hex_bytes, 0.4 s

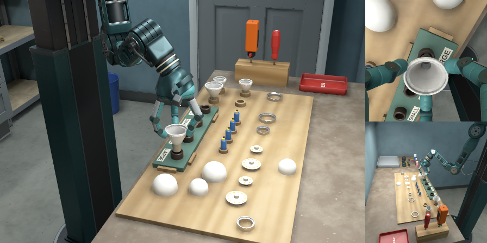R -31 531 963, -1 100 0, -90 0 43, 55, tips 0 -36 152, 31 18 152, -30 18 152. Base. Camera 642, -1 47 88, 100 3 0

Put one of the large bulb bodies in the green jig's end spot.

7FF8028E8800800800BAF8007D781384082081A7BB82C81A800800800
